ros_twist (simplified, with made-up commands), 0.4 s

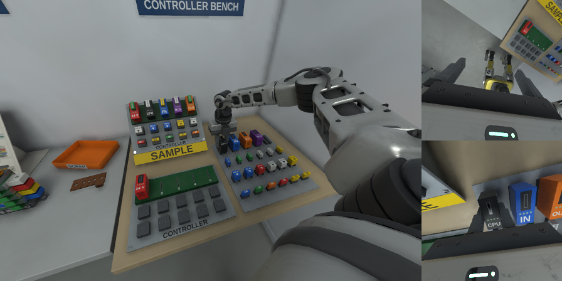R 508 -397 41, 0 0 -100, -31 -95 0, 31. L 364 174 472, 0 0 -100, 0 -100 0, 110. Base. Head -36 38. Camera 110 -50 476, 64 -46 -62, -58 -81 0

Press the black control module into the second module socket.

right_twist: {linear: {x: 0.000, y: 0.000, z: 0.035}, angular: {x: 0.00, y: 0.00, z: 0.00}}
right_gripper: {position: 0.021}
left_twist: {linear: {x: 0.000, y: 0.000, z: 0.000}, angular: {x: 0.00, y: 0.00, z: 0.00}}
left_gripper: {position: 0.110}
cmd_vel: {linear: {x: 0.000, y: 0.000}, angular: {z: 0.000}}
head: {pan: 0.00, tilt: 0.00}
